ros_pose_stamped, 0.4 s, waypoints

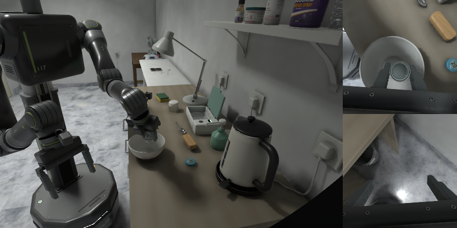R 572 -250 87, 34 0 -94, 0 -100 0, 110. L 617 46 98, -8 43 -90, 98 18 0, 37. Camera 1038 -459 528, -48 75 -45, 84 55 2
right_pose: {position: {x: 0.5718, y: -0.2502, z: 0.0868}, orientation: {x: 0.985, y: 0.001, z: 0.171, w: 0.001}}
right_gripper: {position: 0.1100}
left_pose: {position: {x: 0.6173, y: 0.0461, z: 0.0978}, orientation: {x: -0.625, y: -0.747, z: -0.145, w: 0.172}}
left_gripper: {position: 0.0371}

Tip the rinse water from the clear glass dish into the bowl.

right_pose: {position: {x: 0.5719, y: -0.2505, z: 0.0867}, orientation: {x: 0.985, y: 0.001, z: 0.171, w: 0.001}}
left_pose: {position: {x: 0.6176, y: 0.0462, z: 0.0820}, orientation: {x: -0.633, y: -0.756, z: -0.108, w: 0.127}}
left_gripper: {position: 0.0304}
